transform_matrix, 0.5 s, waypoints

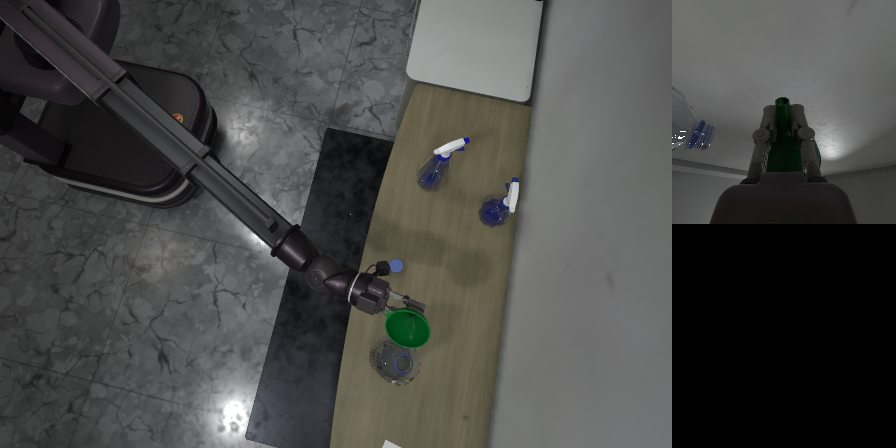R 1063 -470 352, 97 -18 18, 1 73 68, 12. Camera 925 -548 1177, -6 25 -97, 97 23 0
matrix: 0.257 0.009 0.966 1.063 0.654 0.735 -0.180 -0.470 -0.712 0.678 0.183 0.352; gripper: 0.012

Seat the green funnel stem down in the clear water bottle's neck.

matrix: 0.194 0.255 0.947 1.048 -0.006 0.966 -0.259 -0.557 -0.981 0.045 0.189 0.353; gripper: 0.000
